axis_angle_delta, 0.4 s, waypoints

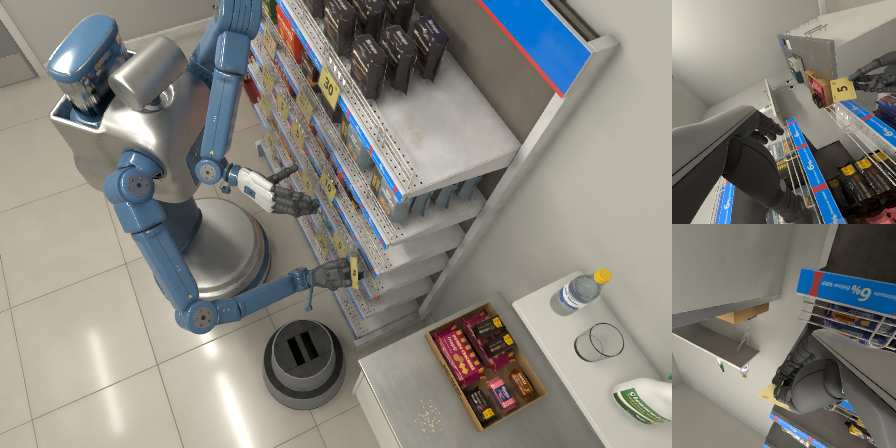R 794 -192 930, 39 -27 88, 79 58 -17, 0, tips 21 57 176, 33 72 178, 9 76 177, -14 61 80, -31 59 72. L 573 -78 1251, 73 65 -20, -67 74 -5, 136, tips 21 16 175, 30 -148 177, 6 -149 178, -18 -150 173, -40 -147 146. Camera 881 -806 2550, -12 44 -89, 94 33 4

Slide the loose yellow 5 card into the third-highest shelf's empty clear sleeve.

right position: 6.2 -4.9 -1.1; rotation: 0.22 0.97 0.06 0.6; gripper: 0.1; thumb: 0.4 1.7 -0.6; index: -0.2 -1.0 -0.4; middle: -0.1 -0.6 -0.3; ring: 0.0 0.0 0.0; little: 0.1 0.0 0.0
left position: 0.0 0.0 0.0
